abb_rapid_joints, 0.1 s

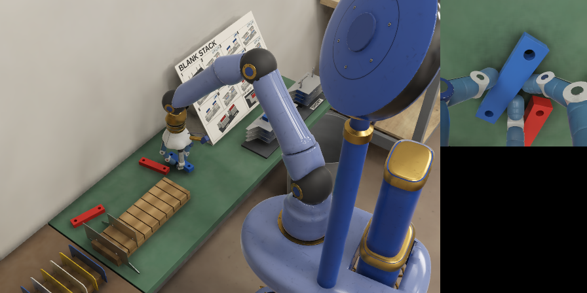R joints 27 37 25 102 -20 45 -70, 527 -68 24, 1 1 -100, 23 97 1, 22, tips 0 -25 146, 12 10 145, -13 10 144. Torso joints 516. Base. Camera -226 1026 1379, 34 -63 -70, -88 -47 -1
MoveAbsJ [27.3,36.8,24.8,101.8,-19.7,45.3,-69.6], vmax, fine, tool0;
g_MoveTo 22.5;
Set_thumb [0.0,-25.0,146.2];
Set_index [12.3,10.3,144.6];
Set_middle [-13.1,10.3,144.0];
Set_torso [516.4];
Set_base [0.0,0.0,0.0];

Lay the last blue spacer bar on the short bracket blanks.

MoveAbsJ [28.1,34.4,25.9,100.9,-18.3,48.6,-70.7], vmax, fine, tool0;
g_MoveTo 7.5;
Set_thumb [0.0,-12.0,141.2];
Set_index [6.7,1.9,140.6];
Set_middle [-8.4,3.5,141.7];
Set_base [0.0,0.1,0.0];
